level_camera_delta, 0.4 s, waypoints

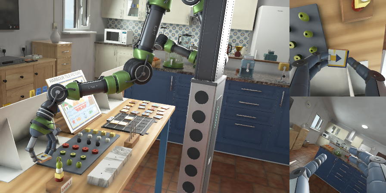R 49 106 1872, 0 -16 99, 82 -57 -9, 54, tips 0 -36 145, 12 35 147, -12 35 147. L -346 516 944, 0 100 0, -51 0 -86, 45, tips 0 32 145, 12 -30 146, -12 -30 146. Base. Camera 588, 2 26 97, 100 -9 0

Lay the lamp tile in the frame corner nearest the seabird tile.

R501500501500500500501t500501500i500500500m500500500 L562482662500534502485t500497499i500503499m500503500 B500500500
